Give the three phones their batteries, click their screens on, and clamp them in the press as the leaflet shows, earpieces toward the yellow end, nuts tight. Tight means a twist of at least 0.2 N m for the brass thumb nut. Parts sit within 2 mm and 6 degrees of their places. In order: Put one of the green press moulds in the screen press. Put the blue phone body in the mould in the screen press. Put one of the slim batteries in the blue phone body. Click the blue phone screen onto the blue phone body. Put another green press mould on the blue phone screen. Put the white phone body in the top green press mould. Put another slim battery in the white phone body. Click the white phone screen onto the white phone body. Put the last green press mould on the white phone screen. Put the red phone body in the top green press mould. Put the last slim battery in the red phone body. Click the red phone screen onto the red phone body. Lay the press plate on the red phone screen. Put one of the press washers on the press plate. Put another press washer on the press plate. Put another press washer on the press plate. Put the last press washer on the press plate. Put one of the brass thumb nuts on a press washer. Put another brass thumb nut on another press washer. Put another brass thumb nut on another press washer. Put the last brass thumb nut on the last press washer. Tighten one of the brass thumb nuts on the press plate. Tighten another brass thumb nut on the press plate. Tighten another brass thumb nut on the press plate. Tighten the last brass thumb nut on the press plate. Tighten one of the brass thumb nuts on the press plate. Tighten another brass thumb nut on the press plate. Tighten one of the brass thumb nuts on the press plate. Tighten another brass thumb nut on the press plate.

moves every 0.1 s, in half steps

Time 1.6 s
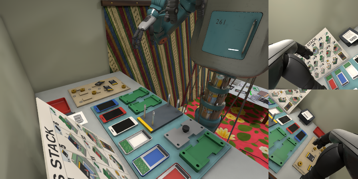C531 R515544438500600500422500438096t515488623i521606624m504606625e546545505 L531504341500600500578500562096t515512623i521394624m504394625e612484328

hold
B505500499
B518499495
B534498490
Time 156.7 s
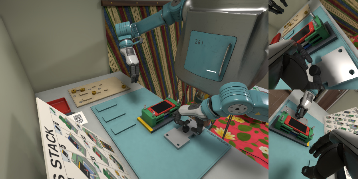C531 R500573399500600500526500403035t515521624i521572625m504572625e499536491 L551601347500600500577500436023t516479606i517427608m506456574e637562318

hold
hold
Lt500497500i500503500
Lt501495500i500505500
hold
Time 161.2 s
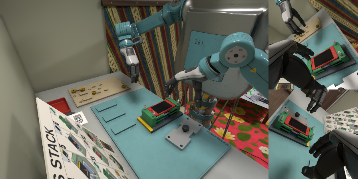C531 R500573399500600500526500404035t515521624i521572625m504572625e498536491 L544570353500600500577500436096t515511623i524396625m506396626e619558314

L504500496t500492501i500507501m500506500
L515502484500502500500t500489502i500513501m500511500
L524514473500506500500t500488501m500511500
L528536466500510500500t500488500m500511500
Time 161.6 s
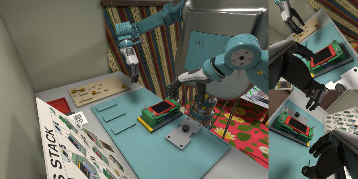C531 R500573399500600500526500404035t515521624i521572625m504572625e498536491 L547571350500600500575500434080t515502625i523408627m506404626e623557312

L525560469500512500500t500490500i500506499m500512500
L516574482500512500500t500490500i500510500m500512500
L505576494500510500500t500489500i500510500m500512500
L500562500t500490500i500511500m500512500
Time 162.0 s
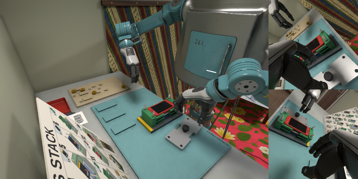C531 R500573399500600500526500403035t515521624i521572625m504572625e498536491 L551586346500600500570500428056t515489625i523417626m506419626e632559313

L500540500t500491500i500511500m500510500
L500518500t500492500i500505500
Lt500497500i500505500
Lt500497500
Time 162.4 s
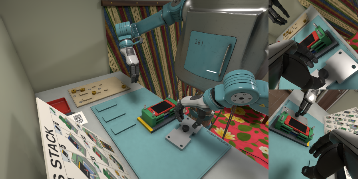C531 R500573399500600500526500404035t515521624i521572625m504572625e498536491 L551591346500600500569500428037t515479625i523426626m506428626e633560315

Lt500497499i500505499m500503499
Lt500498500i500501500m501501500
Lt500499500
Lm500499500
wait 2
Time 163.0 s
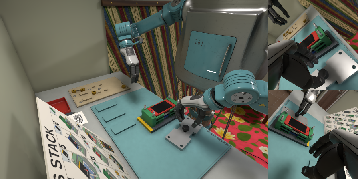C531 R500573399500600500526500404035t515521624i521572625m504572625e498536491 L551591346500600500569500428033t515477625i523429626m506429625e633560315

L500514500500502500500
L499526501
L499530501
L500526500
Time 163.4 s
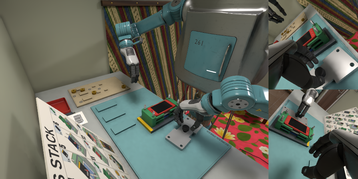C531 R500573399500600500526500404035t515521624i521572625m504572625e498536491 L551596347500600500569500427033t515477625i523429626m506429625e634561316

L500520500
L500514500
L499508499
hold
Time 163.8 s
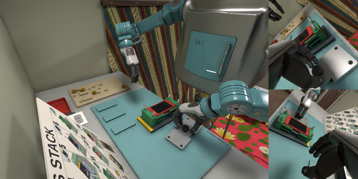C531 R500573399500600500526500404035t515521624i521572625m504572625e498536491 L551599346500600500569500427033t515477625i523429626m506429625e634561317

L500500500
Lt500496500i500504500m500502500
Lt500494500i500507500m500508500
Lt500494500m500510500
Lt500495500i500507500m500505500
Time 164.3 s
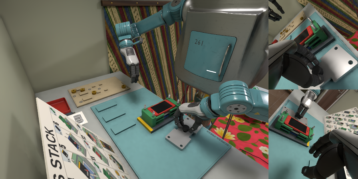C531 R500573399500600500526500404035t515521624i521572625m504572625e498536491 L551599346500600500569500427023t516473625i523435626m506436625e634561317

Lt500499500i500502500m501500500
Lt500492498i500504499m500502499
Lt501485495i499506497m500506497
hold
Lt501486496i499508498m500507498
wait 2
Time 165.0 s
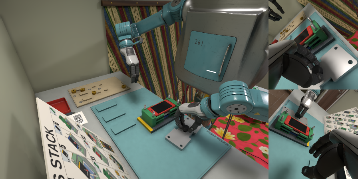C531 R500573399500600500526500404035t515521624i521572625m504572625e498536491 L551599346500600500569500427018t516471624i524438626m506438625e634561317

Lm499507497
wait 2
L500484500
L500464500
L500434500t501485496
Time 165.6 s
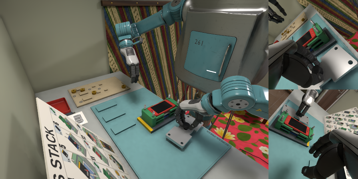C531 R500573399500600500526500404035t515521624i521572625m504572625e498536491 L551594346500600500569500427018t516471624i524438626m506438625e634561316

L500410500
L499392501500504500500t501484495i499508497m500507497e461478478
L492390509500510500500t502482495i498509497m500508497
L471412535500512500500t502480494i498510497m500509497
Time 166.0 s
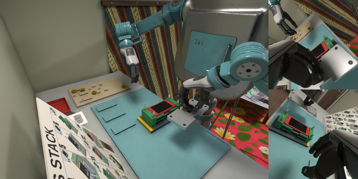C531 R500573399500600500526500404035t515521624i521572625m504572625e498537491 L549572348499600500566500424017t516470624i524438625m506438625e626556311

L445442561500512500500
L427472580500512500500m499509496
L425494583500510500500
L441518568500510500500
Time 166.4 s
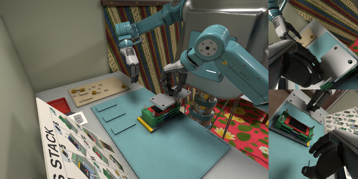C531 R500573399500600500526500403035t515521624i521572625m504572625e498536491 L535568364500600500559500419017t516470624i524438626m506438625e604555316

L460534547501508501500
L478538524
L492530509
L499516501
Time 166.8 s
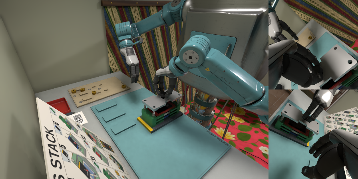C531 R500573399500600500526500404035t515521624i521572625m504572625e498537491 L530575368500600500557500418017t516470624i524438626m506438625e600557321

hold
L500500500
hold
hold
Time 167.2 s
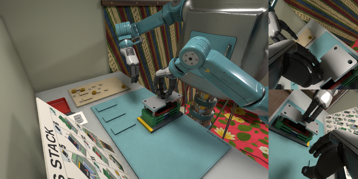C531 R500573399500600500526500404035t515521624i521572625m504572625e498536491 L530575368500600500557500418017t516470624i524438626m506438625e601557321

L500500500500502500500
L501502499503504500500
L501506499
L500510500
